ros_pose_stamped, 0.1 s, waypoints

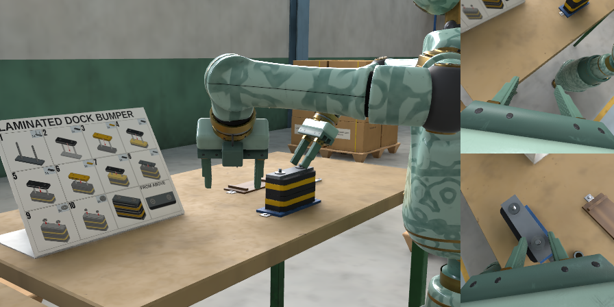R 441 -92 117, 37 44 -82, 76 -64 0, 42. L 373 495 193, 23 -52 -82, -91 -41 -1, 72. Base. Camera -14 1343 403, 41 -89 -17, -91 -42 0
right_pose: {position: {x: 0.4407, y: -0.0922, z: 0.1166}, orientation: {x: -0.866, y: -0.402, z: -0.270, w: 0.127}}
right_gripper: {position: 0.0421}
left_pose: {position: {x: 0.3735, y: 0.4947, z: 0.1927}, orientation: {x: 0.800, y: -0.521, z: 0.251, w: 0.160}}
left_gripper: {position: 0.0724}
base: {forward: 0.0000, left: 0.0000, turn_left: 0.000}

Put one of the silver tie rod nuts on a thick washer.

right_pose: {position: {x: 0.4407, y: -0.0922, z: 0.1245}, orientation: {x: -0.866, y: -0.401, z: -0.271, w: 0.130}}
left_pose: {position: {x: 0.3725, y: 0.4946, z: 0.1924}, orientation: {x: 0.798, y: -0.523, z: 0.252, w: 0.161}}
base: {forward: -0.0001, left: 0.0006, turn_left: 0.001}
